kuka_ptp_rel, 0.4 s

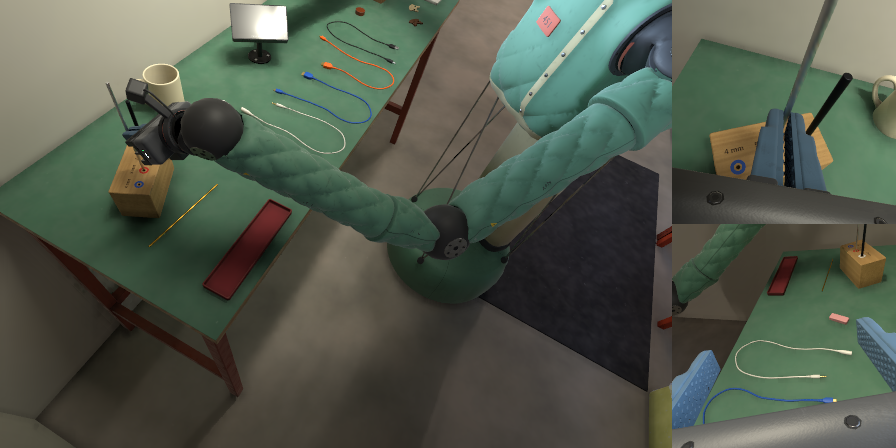R joints 27 66 -15 124 -72 51 -31, 678 -293 1098, 40 84 -37, 90 -43 3, 110. L joints 53 9 -20 74 48 -66 158, 1084 61 1002, 62 -59 -52, -68 -73 0, 4. Torso joints 629. Camera 966 617 1518, -28 -48 -83, -94 30 15

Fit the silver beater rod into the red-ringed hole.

R: PTP_REL {A1 0.05, A2 0.03, A3 0.02, A4 0.01, A5 0.03, A6 0.03, A7 0.03}
L: PTP_REL {A1 -0.52, A2 -0.10, A3 0.03, A4 -0.17, A5 -0.07, A6 0.52, A7 -0.40}
L: GRIP(0.0)
